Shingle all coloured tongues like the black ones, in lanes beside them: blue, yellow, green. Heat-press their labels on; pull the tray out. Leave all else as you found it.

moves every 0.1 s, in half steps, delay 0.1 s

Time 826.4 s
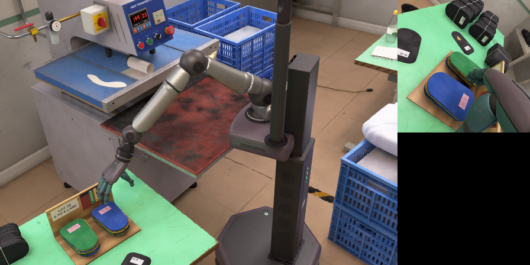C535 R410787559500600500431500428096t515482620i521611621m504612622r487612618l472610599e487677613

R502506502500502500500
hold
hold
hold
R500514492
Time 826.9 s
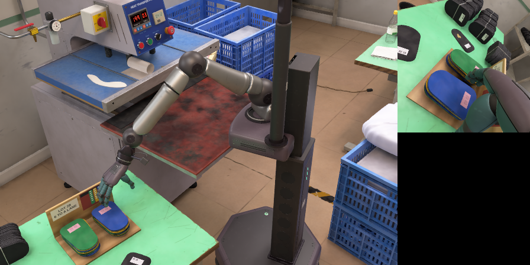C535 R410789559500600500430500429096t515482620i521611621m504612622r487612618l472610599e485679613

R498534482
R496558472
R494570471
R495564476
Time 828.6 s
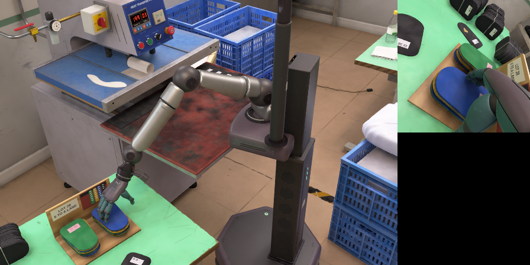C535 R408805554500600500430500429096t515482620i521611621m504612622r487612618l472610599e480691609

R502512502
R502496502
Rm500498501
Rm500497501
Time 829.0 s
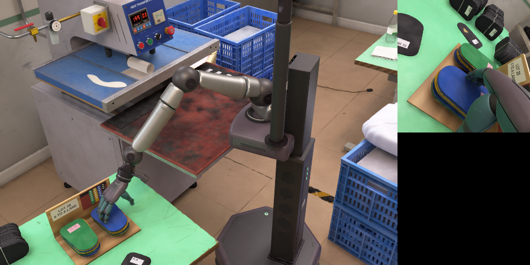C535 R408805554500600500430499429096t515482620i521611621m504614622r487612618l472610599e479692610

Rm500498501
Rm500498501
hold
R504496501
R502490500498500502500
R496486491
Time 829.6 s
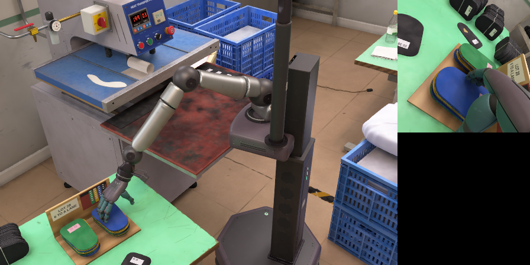C535 R408805554500600500430500429096t515482620i521611621m504612623r487612618l472610599e479691609

R483484477498498502500
R473492467498498502500m500501499
R470506463
R476514470496500503500
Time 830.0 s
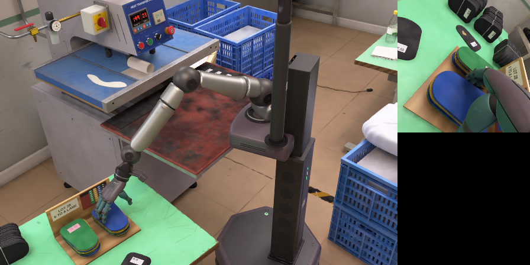C535 R406803551499600499430499428096t515482620i521611621m504611623r487612618l472610599e480692607

R486516482
R496512493
hold
hold
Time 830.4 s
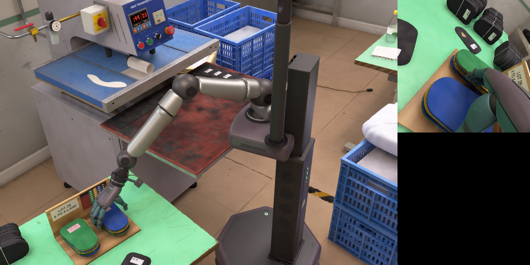C535 R402805547498600498430497428096t515482620i521611621m504612622r487612618l472610599e479698605

hold
Rt500504502i500496503m500495503r500495503l500491505
Rt500512504i500490504m500489503r500489503l501487508
Ri500487504m500489503r500489503l500489506
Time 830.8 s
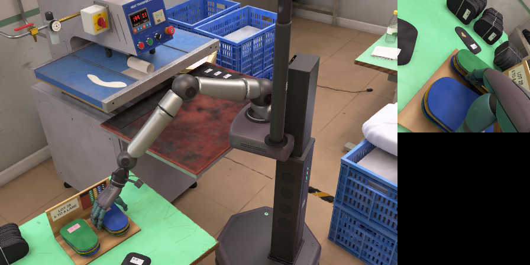C535 R402806547498600498430497428096t515484621i521610622m504609624r487610620l472605602e478698605

Rt500509503i500488502m500489501r500490501l500496503
Ri500488501m500488500r500487500l500498501
Ri500487500m500488500r500488500l500496502
Rt500494498i500499500m500501500r500495500l500494502
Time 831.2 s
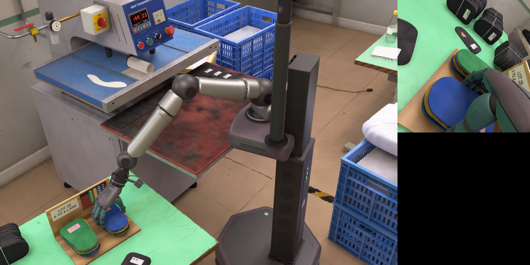C535 R402806547498600498430497428088t515492624i521594625m504595625r488594621l472596607e478698605

Rt500500499i500501500m500503500l500498501
Rt500502501
Rt500504502i500498500m500498500r500499500l500499501
R502496502
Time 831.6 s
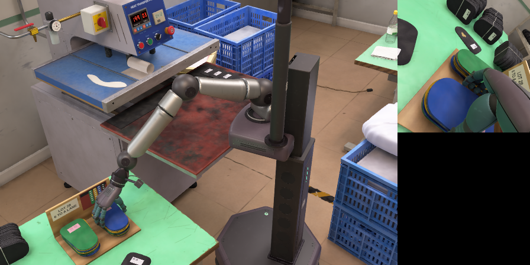C535 R402806547498600498430497428091t515489623i521594625m504596625r487592621l472593608e478698605

R502490502
R504478499t500505501i500497500m500498500l500498501
R505454497
R507426495t500505502i500495501m500497500l500497500
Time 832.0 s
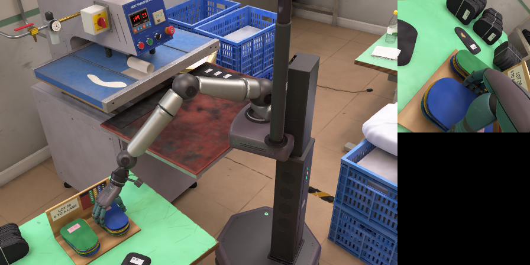C535 R402804547498600498430497428088t515490624i521593625m504594625r487591621l472590609e479697605

R509394494r500499500
R511370496500498500500
R516358509i500497500l500502499
R524362526
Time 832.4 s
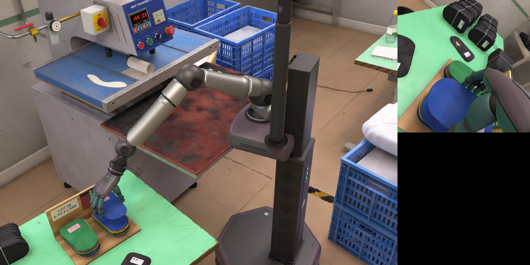C535 R403788546498600498431497428088t515490624i521592626m504593625r488591621l473584611e484688605

R535392564500498502500e549408541
R544428599502498502500e540414567
R552464626502498502500e528424590
R556484636502498502500
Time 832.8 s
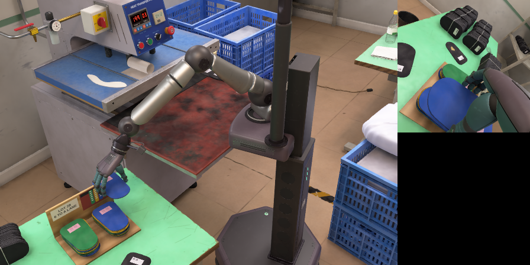C535 R409772556497600498431496427088t515490624i521592625m504593625r488591621l473584611e491672611

R558494639502496502500
R559498641
R559498641502496502500
R559498641502496502500
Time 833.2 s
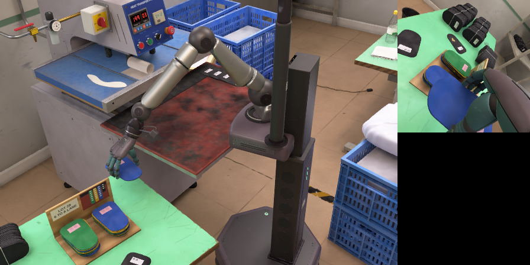C535 R417770578496600499433496426088t515490624i521592625m504593625r488591621l473584611e495662629

R559498641504496501500
R559498641
R557498642502496502500e547480601
R557498642502496502500e552484598
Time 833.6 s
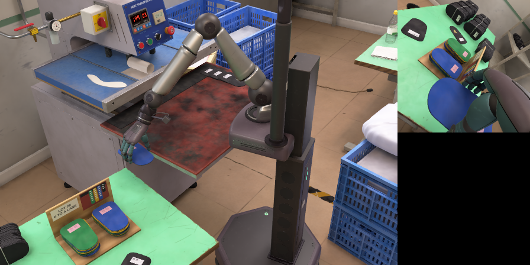C535 R426770601495600501434497425088t515490624i521592625m504593625r488591621l473584611e500657649

R557500642e555486593
R557500642502498502500e560488586
R559500641502498502500e562490577
R559500641502496502500
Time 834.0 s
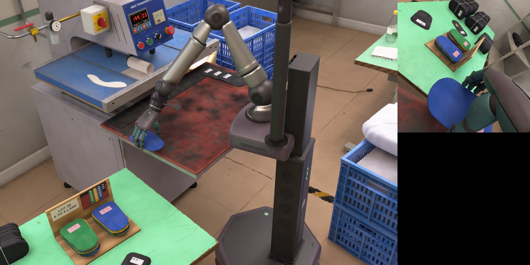C535 R435770624493600502435497424088t515490624i521592625m504593625r488591621l473584610e509655664

R559498641502496502500
R557498642502496502500
R559498641502498502500
R557500642502498502500
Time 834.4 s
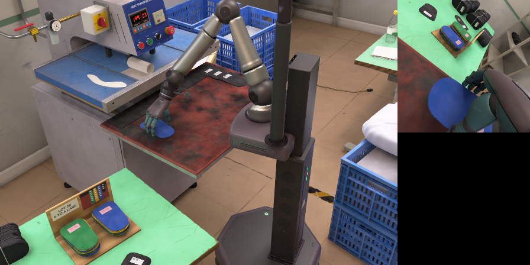C535 R444770646492600503437497422088t515490624i521592625m504593625r488591621l473585610e520654675

R557500642502498502500e552498535
R557500642504496501500
R556500640
R558500639502496502500
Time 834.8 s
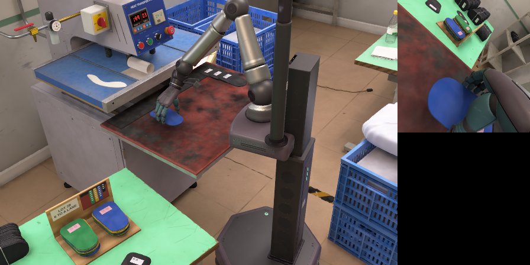C535 R453770669491599504438497421088t515490624i521592625m504593625r488591621l473585610e529654682

R558500639502498502500
R557498642503498504500
R557498642503498504500
R557500642502496502500
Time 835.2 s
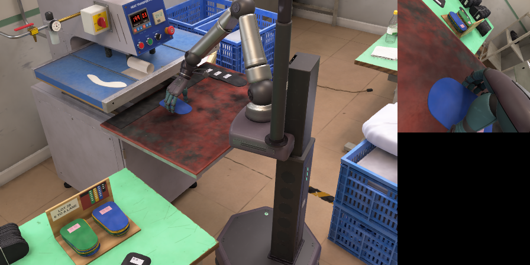C535 R462770692489599505439497420088t515490624i521592625m504593625r488591621l473585610e536655687

R558500639504496501500e520524539
R556500640e516528540
R556498640504498501500e516532542
R556500640502498502500e518538547
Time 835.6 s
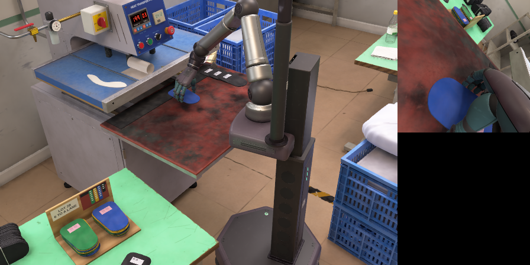C535 R471770715488599506441498419088t515490624i521592625m504593625r488591621l473585610e540659694

R558500639502496502500
R556500640502496502500
R556500640t499505501i500496500r500499500
R556500640
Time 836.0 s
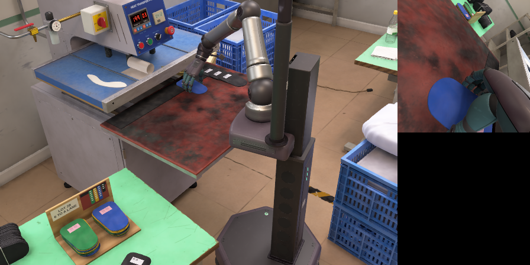C535 R480770737487599507443498418088t515490624i521592625m504593625r488591621l473585610e543666702

R554510638
R548524629
R532546602
R518558568
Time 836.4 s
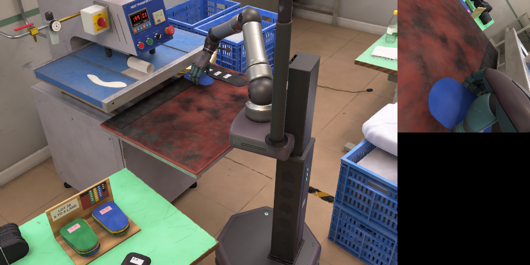C535 R488773759486599507443498418088t515489623i521591625m504593625r488590621l473586610e545677712

R505554536
R501538514
R499520504
hold
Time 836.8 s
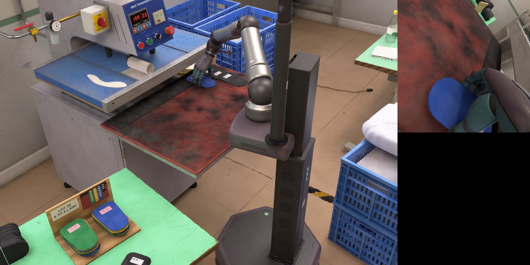C535 R490781766487599507443498418088t514489623i521591625m504593625r488590621l473586610e544688718

R500502498
hold
Rt501506502r500499500
hold
hold
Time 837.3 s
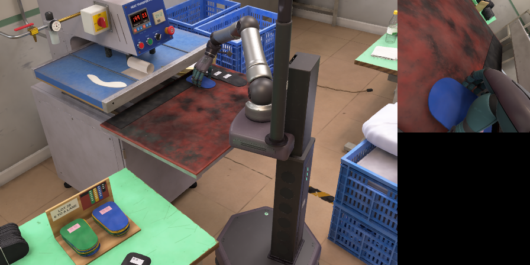C535 R489782766487599507443499418088t515489623i521591625m504593625r488590621l473586610e544689718

hold
R499498494
hold
hold
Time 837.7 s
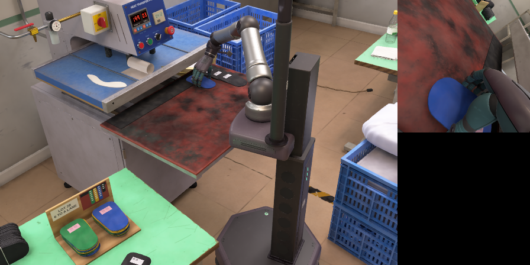C535 R489782766487599508443499418088t515490624i521591625m504593625r488589621l473586610e544688718

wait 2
Rt500504501i500497500m500499500
R501496496t500502500i500499500l500501500
Rt500499500i500501500m500501500r500501500
Rt500497499i500503500m500503500r500503500l500503499
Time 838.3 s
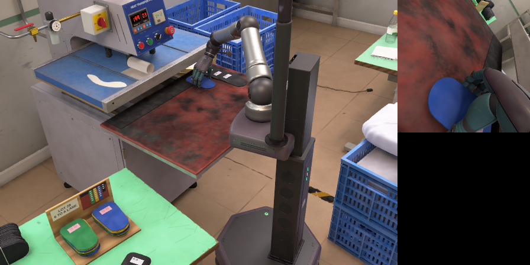C535 R489782766487599508443499418088t515489623i521592625m504593625r488589621l473586610e543688718

Rt500496498i500505500m500505500r500506500l500504499
Rt500488494i500519496m500518497r500522497l499519491
Rt500492496l500517492
Rt500498499
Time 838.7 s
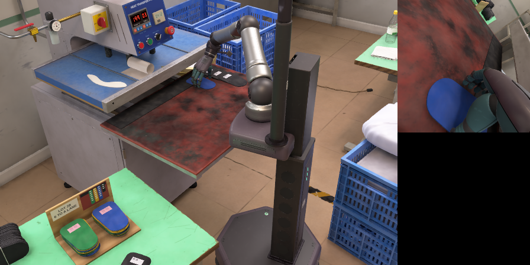C535 R489781766487599508443499418096t516484621i521600625m504600625r488598621l473593608e544688718

Ri500503499
R502488498l499504497
R503476493l499504497
R502456479
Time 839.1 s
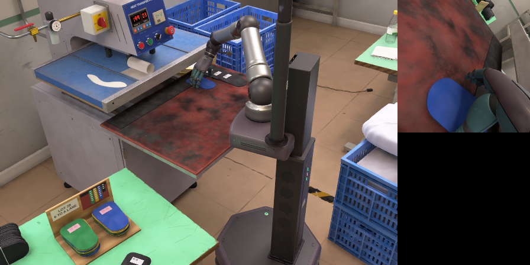C535 R489781766487599508443499418096t515482620i521612621m504611623r487612618l473606601e544688718

R498440460l500502498
R486442427
R471454396500502500500
R458474372l499504497e492420438
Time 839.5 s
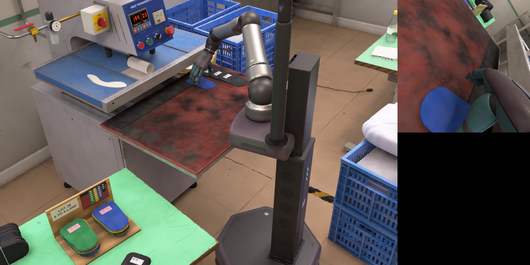C535 R489774761487599508443499418096t515482620i521612621m504611623r487612618l473605601e545680714

R452488363498504498500
R449496359
R449500359498502498500l499502499
R449500359498502498500
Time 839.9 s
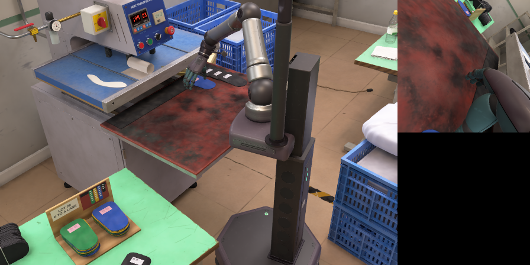C535 R481771740487599507441499419096t515482620i521612621m504611623r487612618l473606601e543668704

R449500359497502496500l499503498
R449500359
R449500357500504498500
R449500359500504498500l500502498
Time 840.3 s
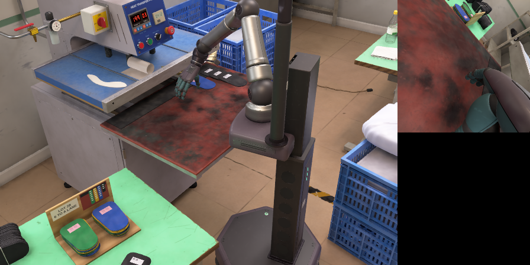C535 R473771718489599507441499420096t515482620i521612621m504611623r487612618l472608600e541661696

R449500359498504498500
R449500359
R449500359498502498500l499503498
R450500361498502498500e464482460
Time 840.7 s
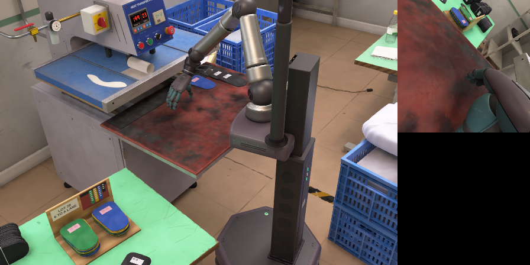C535 R464771696490599506439499421096t515482620i521612621m504611623r487612618l473607600e537656689

R449500359498504498500
R450500361498504498500l500501499
R450500361
R450500361498502498500
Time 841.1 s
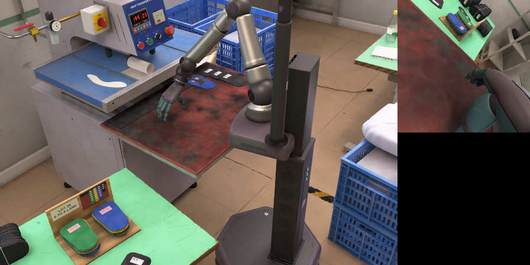C535 R455771673492600505437499422096t515482620i521612621m504611623r487612618l472610598e531654683

R450500361498502498500l499502498
R449500359498504498500
R451500359
R452500361498504498500
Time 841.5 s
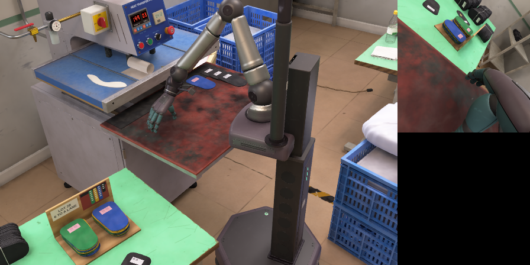C535 R447772651493600505436499423096t515482620i521612621m504611623r487612618l472608600e523654677

R452500361
R450500361498502498500
R450500361498502498500
R450498361498504498500e440508404
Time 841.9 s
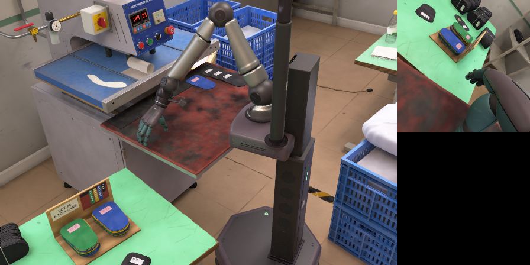C535 R438772629495600504435500424096t515482620i521612621m504611623r487612618l472608600e512655668

R450498361
R450498361498504500500
R450498361498502500500
R450500361498502498500
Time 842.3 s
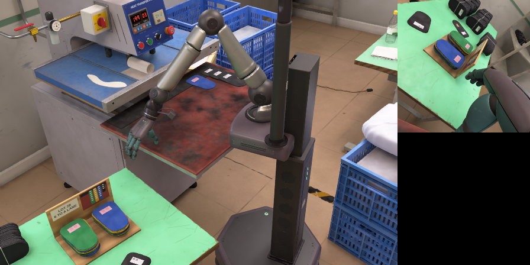C535 R429772606496600503433500425096t515482620i521612621m504611623r487612618l472608600e503656652

R452500361498502498500
R452500361498504498500
R452500361
R453510365
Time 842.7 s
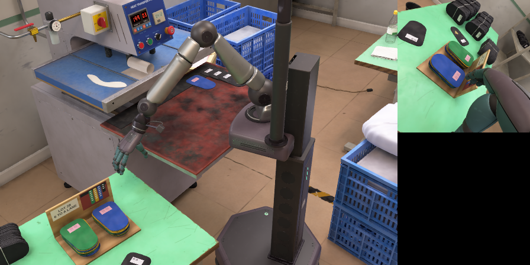C535 R421773584498600502432500426096t515482620i521612621m504611623r487612618l472608600e496661634

R452524371498502500500e477562382
R461552396498504498500e467572405
R469578425
R482584461498504498500
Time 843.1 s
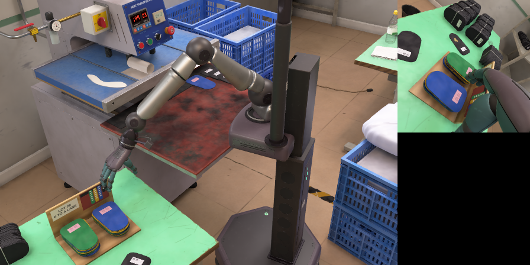C535 R412776563499600501431500427096t515482620i521612621m504611623r487612618l472608600e492669616

R491574484
R497548496
hold
hold
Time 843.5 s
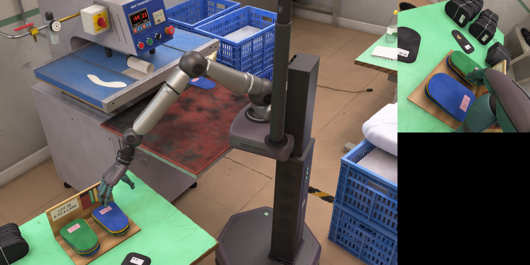C535 R410789558500600500430500429096t515482620i521612621m504611623r487612618l472608600e486679612

hold
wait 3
R503498504
R503498505
hold
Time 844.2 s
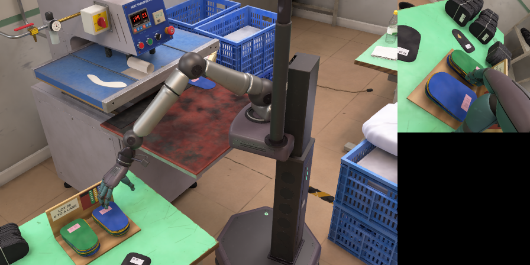C535 R410790558500600500430500429096t515482620i521612621m504611623r487612618l472608600e485680612

hold
hold
R494508491
R484522479
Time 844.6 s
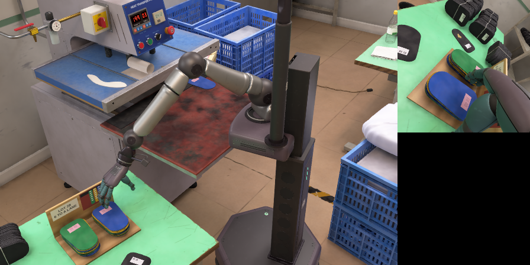C535 R410790558500600500430500429096t515482620i521612621m504611623r487612618l472608600e485679613

R468542462498500502500
R457558449
R458568453496502503500
R468570464496502503500
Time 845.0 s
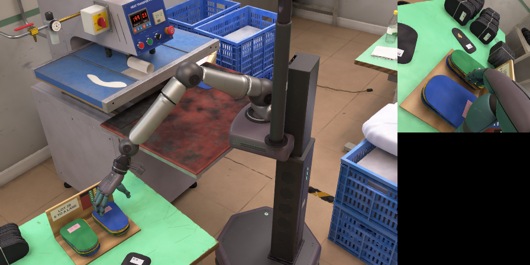C535 R404797552499600500430499429096t515482620i521612621m504611623r487612618l472608600e482687608

R484556479
R494538491497500505500
R500520498
R502508502498500502500
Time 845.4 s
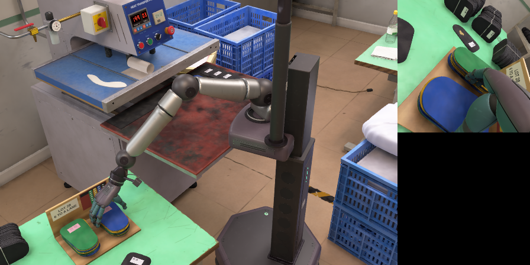C535 R401806549498600498429497429096t515482620i521612621m504611623r487612618l472608600e478698605

hold
hold
hold
Rt500505502i500493503m500494502r500495503l500493504
Rt500513504i500487504m500488503r500489503l500488507
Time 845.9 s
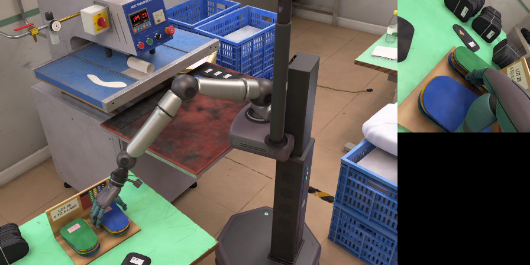C535 R401807549497600498429497429096t515482620i521611621m504611623r487612619l472607600e478699606

Ri500487503r500488503
Rm500490501r500490501l500489504
Ri500487500m500488500r500488500l500489503
Rt499491497i500498500m500488500r500489500l500490502
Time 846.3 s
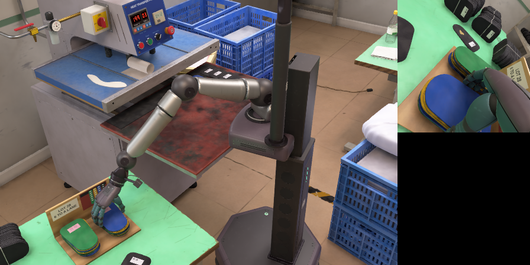C535 R401807549497600498429497429090t516493624i521598625m504598625r488599622l472591608e478699606

Rt500496499i500498501m500501500r500495500l500504499
Rt500501500
Rt500506502i500496501m500504500r500499500l500505499
Rt500504502m500499500
